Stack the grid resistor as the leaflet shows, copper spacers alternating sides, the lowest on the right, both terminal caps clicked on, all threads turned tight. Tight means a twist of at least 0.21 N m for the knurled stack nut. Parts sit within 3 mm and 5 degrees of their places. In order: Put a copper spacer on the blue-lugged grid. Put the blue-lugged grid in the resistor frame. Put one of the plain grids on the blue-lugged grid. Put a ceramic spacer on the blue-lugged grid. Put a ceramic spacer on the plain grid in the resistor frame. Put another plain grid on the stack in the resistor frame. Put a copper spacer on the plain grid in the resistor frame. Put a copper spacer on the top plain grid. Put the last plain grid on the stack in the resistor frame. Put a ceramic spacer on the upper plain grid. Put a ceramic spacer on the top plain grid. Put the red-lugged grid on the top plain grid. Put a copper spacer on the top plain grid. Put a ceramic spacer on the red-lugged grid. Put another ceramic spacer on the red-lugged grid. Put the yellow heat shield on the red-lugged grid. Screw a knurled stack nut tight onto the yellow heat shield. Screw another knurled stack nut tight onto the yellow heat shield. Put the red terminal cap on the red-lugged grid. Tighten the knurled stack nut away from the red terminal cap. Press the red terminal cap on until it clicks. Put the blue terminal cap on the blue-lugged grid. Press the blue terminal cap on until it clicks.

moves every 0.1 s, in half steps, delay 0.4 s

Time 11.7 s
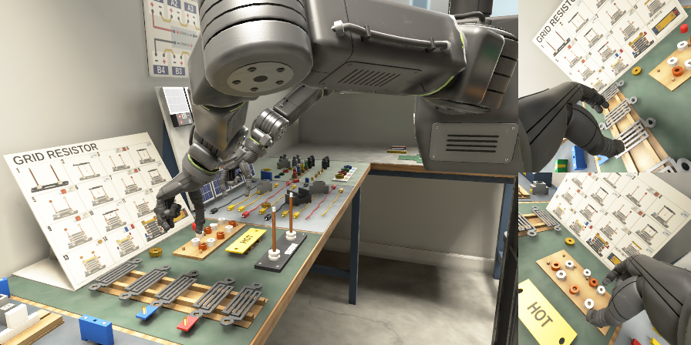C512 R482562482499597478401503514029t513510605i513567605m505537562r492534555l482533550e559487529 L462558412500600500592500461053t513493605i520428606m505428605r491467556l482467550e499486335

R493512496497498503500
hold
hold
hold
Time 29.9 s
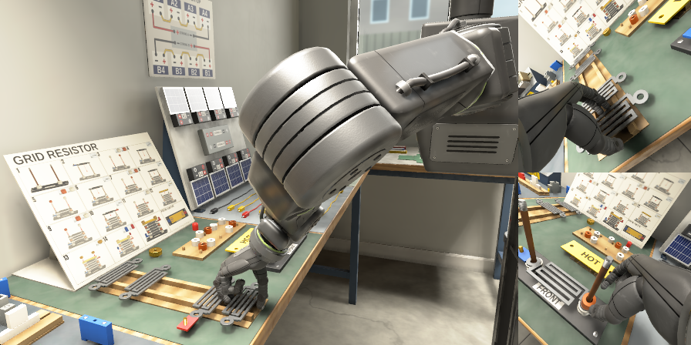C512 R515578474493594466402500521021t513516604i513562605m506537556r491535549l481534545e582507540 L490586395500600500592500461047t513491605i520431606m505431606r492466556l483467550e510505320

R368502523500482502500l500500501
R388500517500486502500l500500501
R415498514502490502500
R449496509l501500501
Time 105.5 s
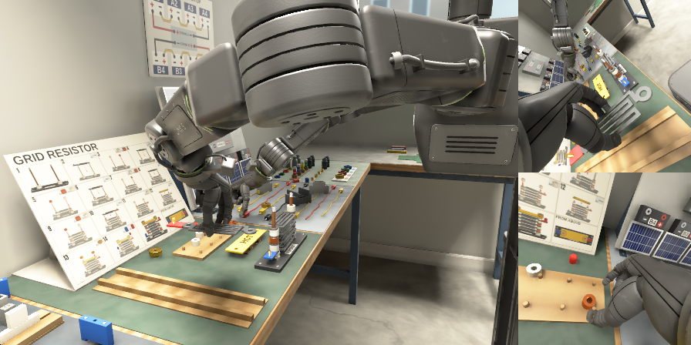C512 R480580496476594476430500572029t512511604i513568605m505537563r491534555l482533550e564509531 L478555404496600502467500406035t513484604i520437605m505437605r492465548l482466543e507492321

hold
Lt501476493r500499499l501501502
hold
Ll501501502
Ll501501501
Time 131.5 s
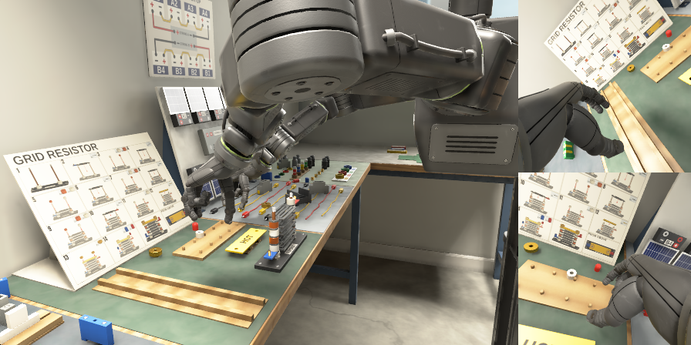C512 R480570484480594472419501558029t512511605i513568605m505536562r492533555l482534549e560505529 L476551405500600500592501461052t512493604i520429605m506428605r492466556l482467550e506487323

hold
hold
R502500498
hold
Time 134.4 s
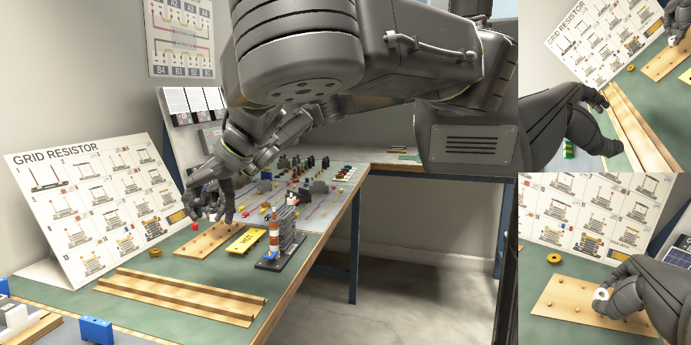C512 R471572467479594472420500560006t513526604i513553605m506537556r492533551l482533546e549508518 L476551405500600501592501460052t512493604i520429605m506428605r492466556l482467550e506487323

R599448431498466500500e508470512
R596466433498468500500
R584486442498474500500
R565496457500480498500
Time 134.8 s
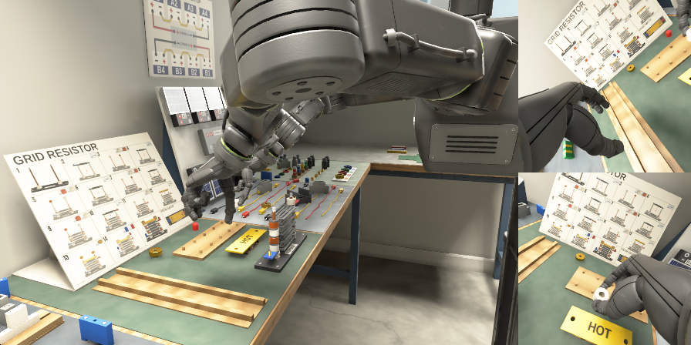C512 R485559456484594469410499544006t513526604i513553605m506537554r492533549l482533544e552501523 L476551405500600500592501460052t512493604i520429605m506428605r492466556l482467550e506487323

R540500474t502512496r500501499l500501499
hold
hold
hold
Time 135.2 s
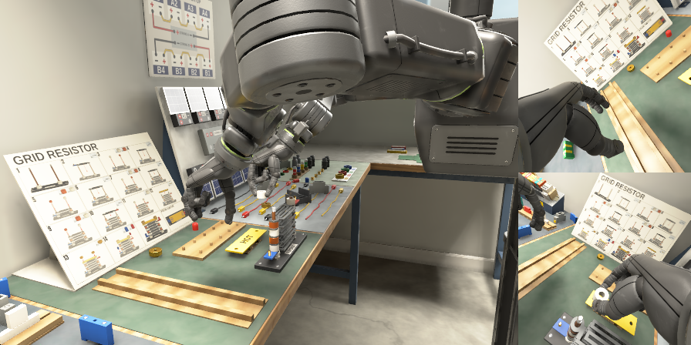C512 R501552445490594467404499528006t512526604i513553605m506538553r492534548l482534544e553498524 L477551405500600500592501460052t512493604i520429605m506428605r492466556l482467550e506487323

R502500500r499501500
hold
R502502500
R503508497
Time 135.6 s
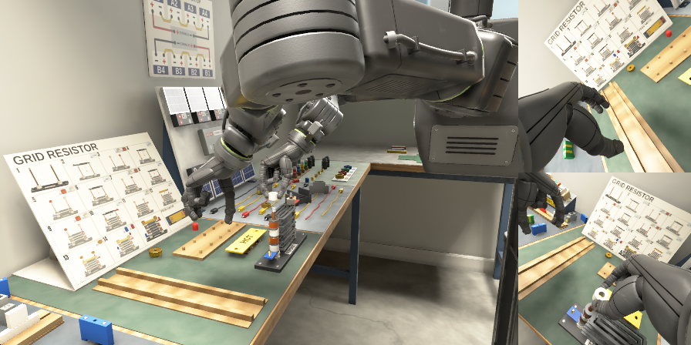C512 R505552442492594467403500523006t513526604i513553605m506538553r492535547l482535543e552498523 L476551405500600500592501460052t512493604i520429605m506428605r492466556l482467550e506487323

R503512497
R503514497
R504516499
R504520501
R502526500
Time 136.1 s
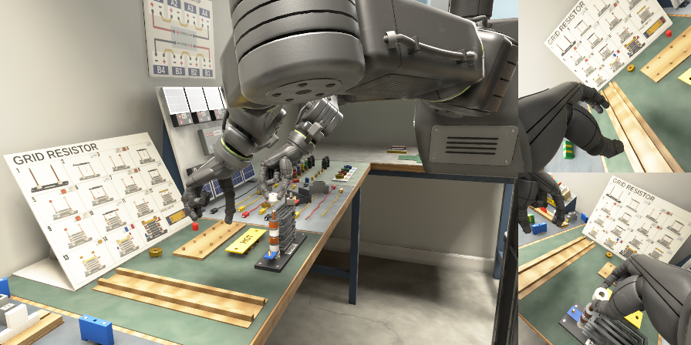C512 R505553442492594467403500523006t513526604i513553605m506538553r491535547l482535543e552498523 L476551405500600500592501460052t512493604i520429605m506428605r492466556l482467550e506487323

R502532500e500518498
R502536500e500518498
R502536500e499516496
R504528501e502516500
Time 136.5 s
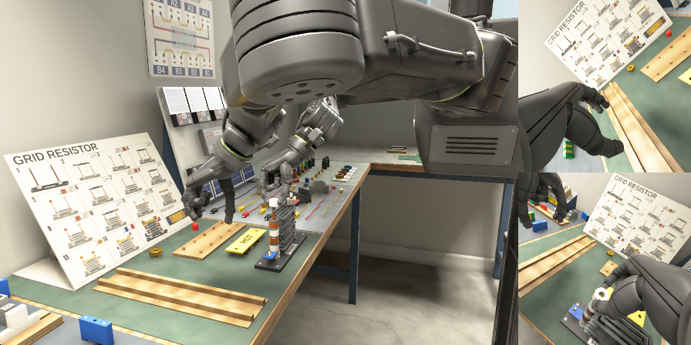C512 R505556441492594467403500523006t513526604i513553605m506538553r491535547l482535543e552501523 L476551405500600500592501460052t512493604i520429605m506428605r492466556l482467550e506487323

R504518501
hold
hold
hold
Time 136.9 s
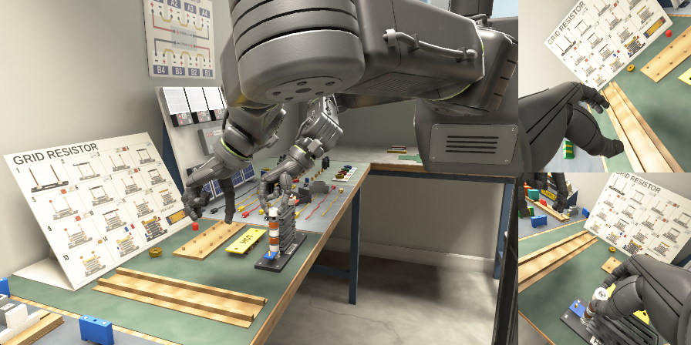C512 R505562441492594467403500523006t513526604i513553605m506538553r491535547l482535543e552504522 L476551405500600500592501461052t512493604i520429605m506428605r492466556l482467550e506487323

R502498500t502509497i501491497 Lt500503500i499497500m500497500
Rt500503499i500497499 L503500503i499496500
Rt500499500i500501500 L506508520i500497500
R502496500i500501500 L512518541
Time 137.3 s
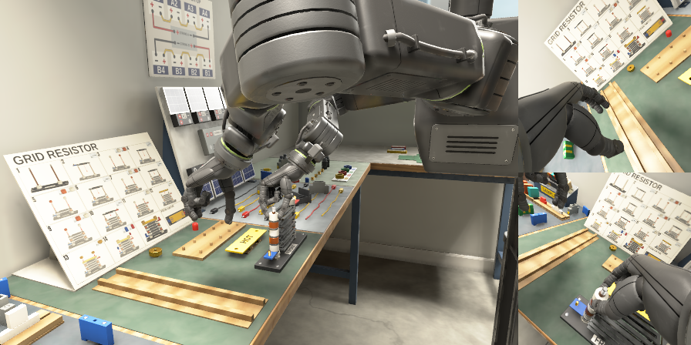C512 R505564441492594467403500523006t513526604i513553605m506538553r491535547l482535543e552505522 L476551405500600500592501460052t512493604i520429605m506428605r492466556l482467550e506487323

R503486507t500498500i501502500 L517532573
R505474515t500498500i500502500 L522542597
R508466537502500500500t500494500i500506500m500500501r500500501l500500501 L526552616e431518630
R512462558506500499500t500490500i500509500m500499505r500498503l501498502 L528556625500500500500e438528644
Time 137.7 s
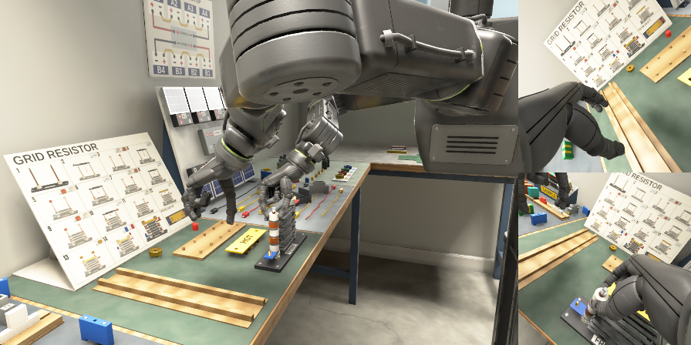C512 R505563441492594467403500523008t513525604i513554605m506538553r491535547l482535543e552505522 L477552406500600501592501461057t512495605i520425605m506426605r492466556l482467550e506487324

R518464586513500497500i500507500m500500505r500499505l500498504 L530556627e450534647
R520466607517500496500m500500505r500499503l500499503 L530558627e464540648
R521470619519500496500i499502500m500500505r500500502 L530558627
R522474624521500496500r500500502l501500501e590450558 L530558627
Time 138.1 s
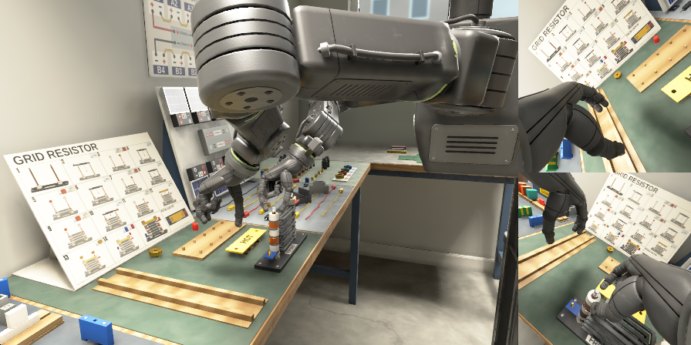C512 R506560444492594467403500523015t513521604i513559605m506538554r491535548l482535543e553503524 L480559422500600500592500461058t512496605i520425605m506425605r492466556l482467550e496489338

R524480626522500494500l501500501 L529556623500500500500
R523484628522500494500r500500502l500500501 L526552614
R522488627522500494500r500500502l500500501 L520542594
R522490625521500496500l500500501 L515532571e515530575
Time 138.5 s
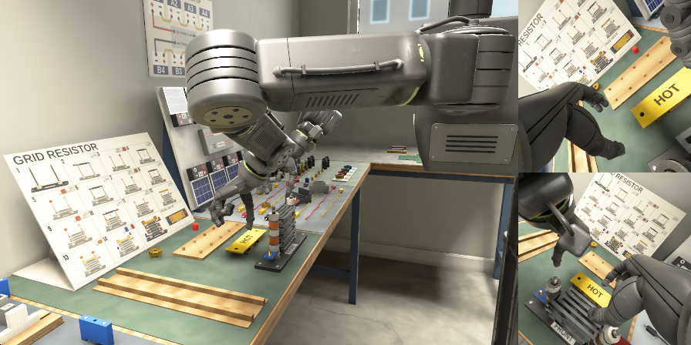C512 R508555459494597475403500523024t513514604i513565605m506537560r491534552l482533547e564495533 L484568440500600499592500461058t512496605i520425605m506425605r492466556l482467550e489494362

R521494621519500496500l500500501e589484523 L510518541
R519494611519500496500r500500501l500500501e578488517
R515494591515500495500l501500501
R512496566513500497500
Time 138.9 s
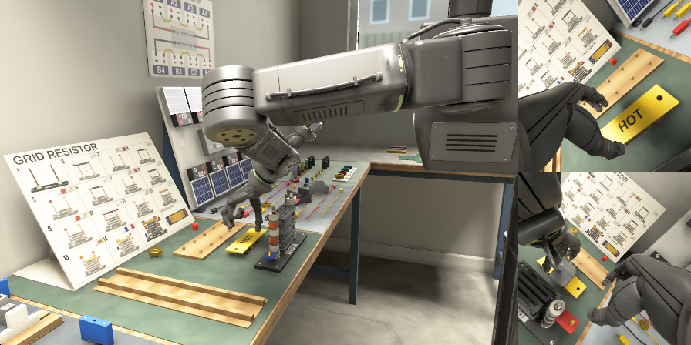C512 R513552483497599487403500523025t513513604i513565605m506537562r491534554l482533548e580489541 L488577461501600499592499461058t512496605i520425605m506425605r492466556l482467550e491503383

R508498539
R504500517
hold
hold
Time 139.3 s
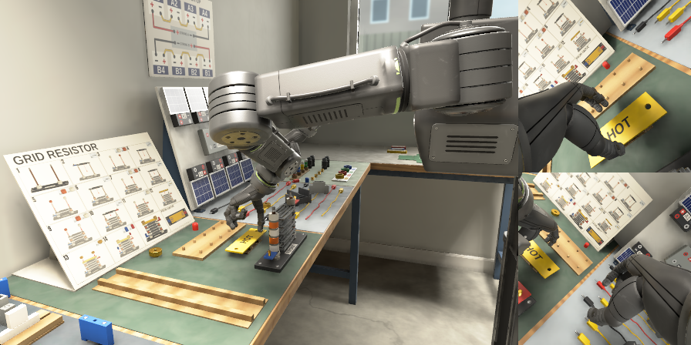C512 R516552501499600497403500522025t513513604i513565605m506537562r491534555l482533549e594488544 L489579465500600499592499461058t512496605i520425605m506425605r492466556l482467550e492504389

hold
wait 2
R501498496 L501500496
L499500494
R501496494
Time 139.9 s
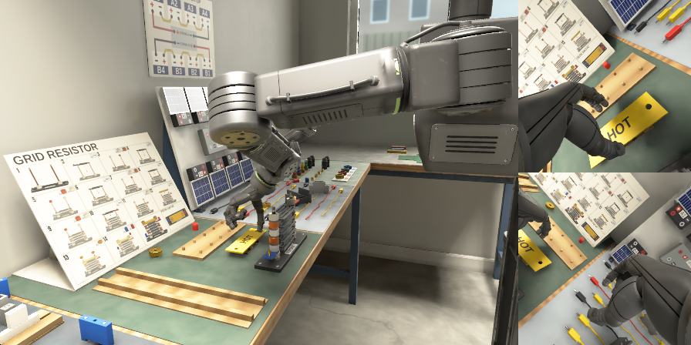C512 R516552505499600499403500523025t513513604i513565605m506537562r492534555l482533550e598488545 L489579465500600499592500461058t512496605i520425605m506425605r492466556l482467550e492504388

hold
R501498496
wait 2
Rt500499500i500501500m500500501
Rt500494501i501507501m499500510
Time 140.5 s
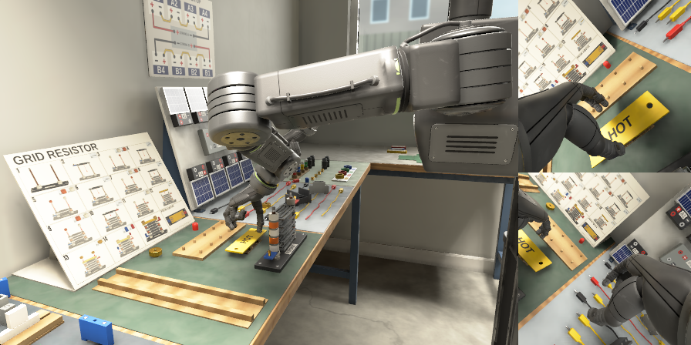C512 R516551505499600499403500523025t513513604i513565605m506537562r492534555l482533550e598488545 L489579464500600499592500461058t512496605i520425605m506425605r492466556l482467550e492504388

Rt500486501i504515501m498511529
Rt500480500i506520500m499537540
Rt500482498i505513499m500549531
Ri504509498m501535513
Ri502504499m501521501
Rm501509499
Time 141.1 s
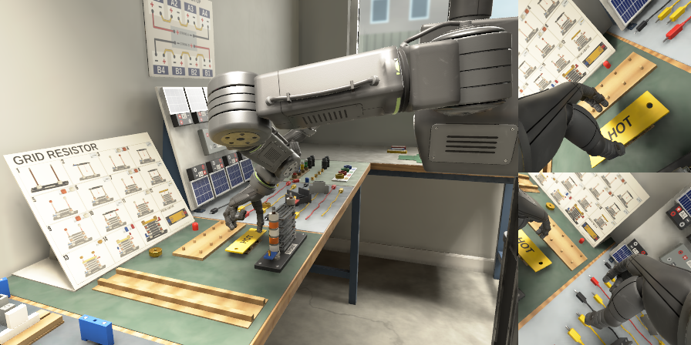C512 R516551505499600499403500523042t513504605i515577606m504541584r492534555l482533550e598488545 L489579464500600499592500461058t512496605i520425605m506425605r492466556l482467550e492504388

hold
hold
R495506515500502500500t500510501i500495501m500494500 L502510498
R486514536500506500500t500516501i500489501m500488500 L502522498502500500500
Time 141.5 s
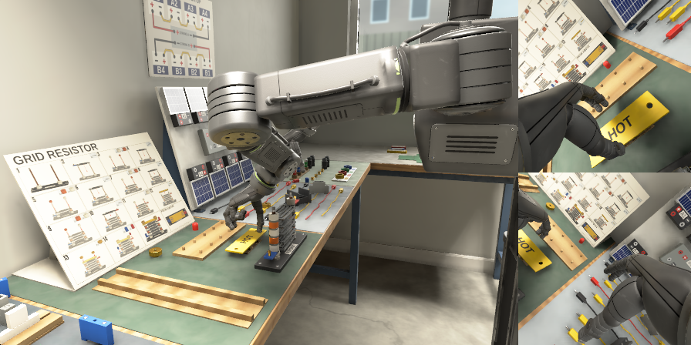C512 R516551505499600499403500523080t513490603i520589604m505584606r492534555l482533550e598488545 L489579464500600499592500461058t512496605i520425605m506425605r492466556l482467550e492504388

R473526566500510498500t500515501i500488501m500488500 L502532498
R464534588502514498500t500505500i500489500m500489500 L502534498
R457542603502516500500t500503500i500496500m500495500 L502528498
R454546611502518500500i500496500m500496500 L502522498
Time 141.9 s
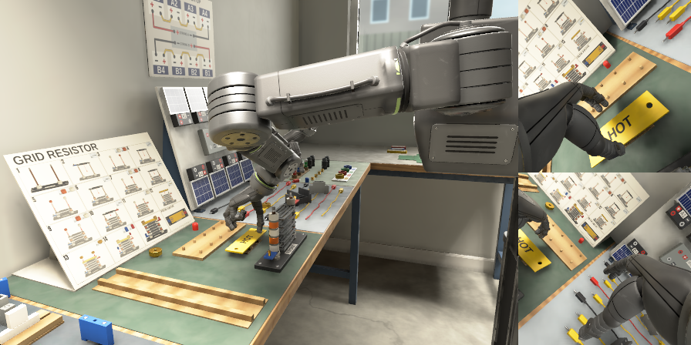C512 R516552506499600499403500523078t513495604i520586605m505586605r492534555l482533550e598488545 L489580464500600499592500461058t512496605i520425605m506425605r492466556l482467550e492505388

R455554611502518500500t500507500i500499500m500499500e468510495 L500512498
R457562605502516500500t500501500m500499500
R466578581502512500500t500504500i500499500m500497500
R478590555502508500500t500498500m500499500
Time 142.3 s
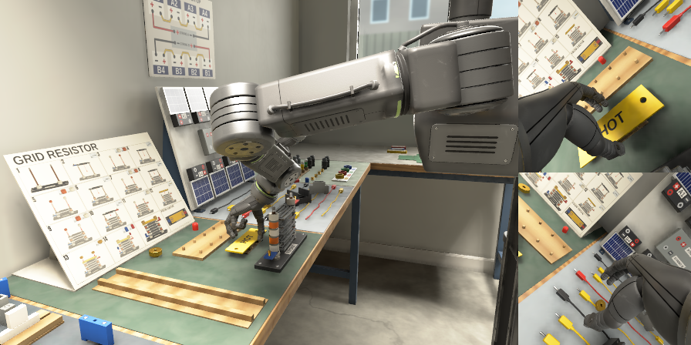C512 R510558520500600499405501530056t513505604i520574606m505574605r492534555l482533550e597490545 L489585465500600500592500461058t512496605i520425605m506425605r492466556l482467550e493508389

R490586527
R496570509
R500542500502502502500
hold
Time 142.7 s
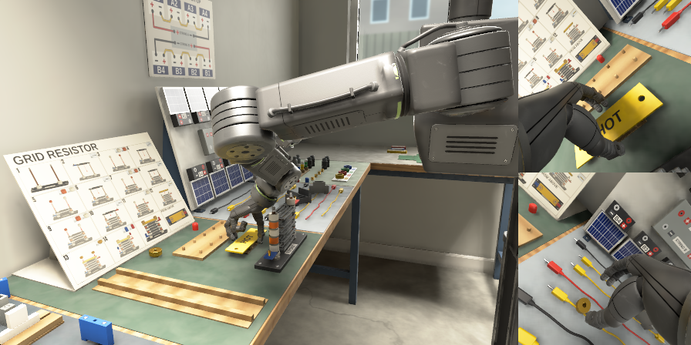C512 R504567536501600499407501537051t513509605i520573606m505572605r492534555l482533550e592492544 L489586465500600500592500461058t512496605i520425605m506425605r492466556l482467550e493510389

hold
hold
hold
L500500498t500497500i500503500m500503500
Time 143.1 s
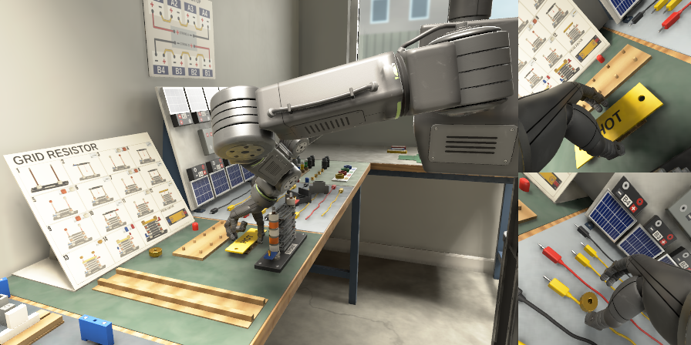C512 R502580539501600500408501539052t513507605i520572606m505571605r492534555l482533550e588498543 L489586465500600500592500461058t512496605i520425605m506425605r492466556l482467550e493510389

Lt500495500i500506500m500505500
Lm500505500
Lt500495500i500505500m500505500
Lt500496500i500505500m500505500
Lt500496500i500505500m500505500
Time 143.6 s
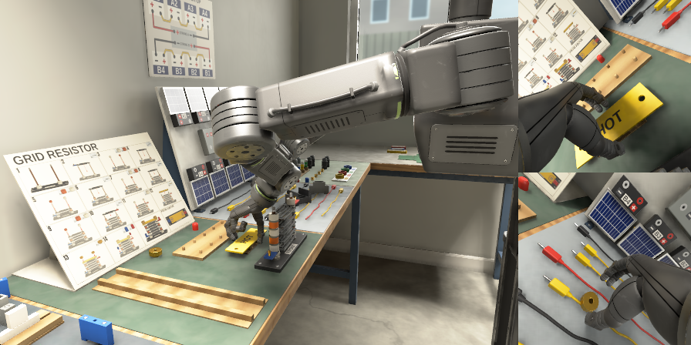C512 R502580539500600500408500540052t513507605i520572606m505571605r492534555l482533550e588498543 L489586465500600500592500461055t512494605i520427605m506427605r492466556l482467550e493510389

Lt500501500i499500500m500505500
Lt501492499i499503500m500503499r500500499l500500499
Lt502481497i499507499m499507498r500500497l500500498
Lt502474495i499512498m499510497l501500498
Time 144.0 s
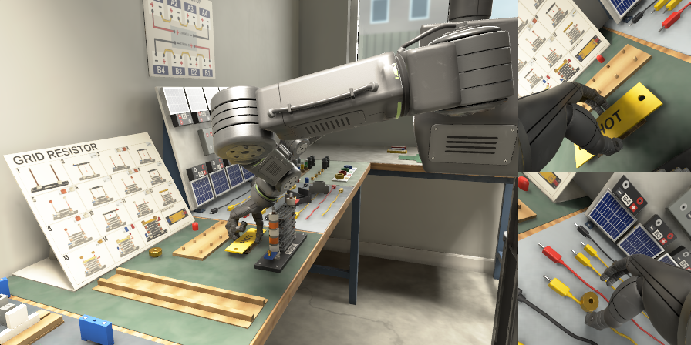C512 R502580539500600500408500540052t513507605i520572606m505571605r492534555l482533550e588498543 L489587465500600500592500461044t512490605i520433605m506433605r492466556l482467550e493510389

L503484497l501499498
L505466497t501475495i499514498m500513497r500500498l501499498e495476497
L511438494r500500498l500500498e491458494
L518412492r500500498l500500498e489430496
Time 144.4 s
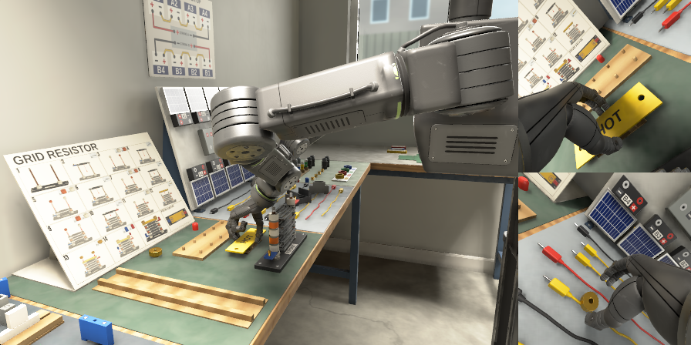C512 R502580539500600500408500540052t513507605i520572606m505571605r492534555l482533550e588498543 L489587465500600500592500461041t513488604i519434605m505434605r492466554l482467549e493510389

L529392488e489394502
L536380485t502475494r500500498l500500498e499364514
L545380481e510346519
R502498498 L556388475r500500498l500500498e519356514
